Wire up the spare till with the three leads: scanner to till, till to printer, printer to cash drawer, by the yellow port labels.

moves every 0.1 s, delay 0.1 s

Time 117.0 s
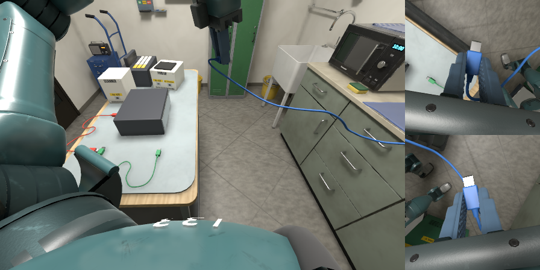C546 R598538303484597521581501559017e624510223 L514538351523597511544500410017e431509329 E530545

B492510498
B491513497
B489515496
B488516496
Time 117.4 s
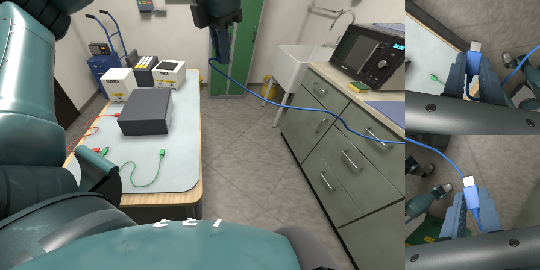C546 R598538303484597521581501559017e623510223 L514538351523597511544500410017e431509329 E530545

B486518495
R500500499 B485520495
B484522495
B483524494
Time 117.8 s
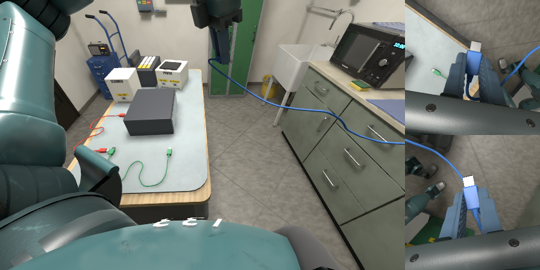C546 R598538303484597521581501559017e625510223 L514538351523597511544500410017e432509329 E530545

B481526493
B479528493
B478529493
B478530493
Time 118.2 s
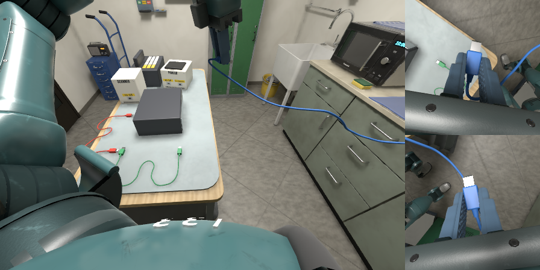C546 R598538303484597521581501559017e626510223 L514538351523597511544500410017e433509329 E530545

B477532492
B476533492
B474534492
B473536491
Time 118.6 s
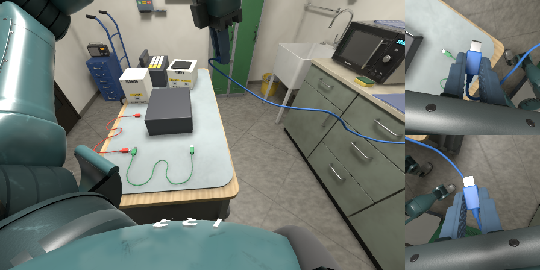C546 R598538303484597521581501559017e623510223 L514538351523597511544500410017e431509329 E530545

B473537491
B473538491
B472538491
B471539490
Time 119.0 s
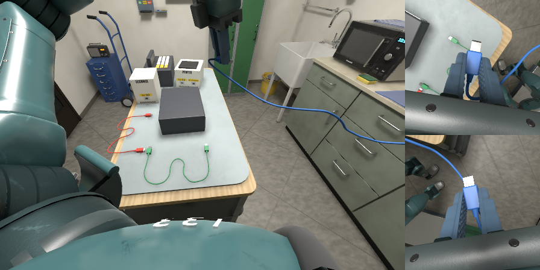C546 R598538303484597521581501559017e626510223 L514538351523597511544500410017e433509329 E530545

B470540490
B470541490
B470541490
B470541490
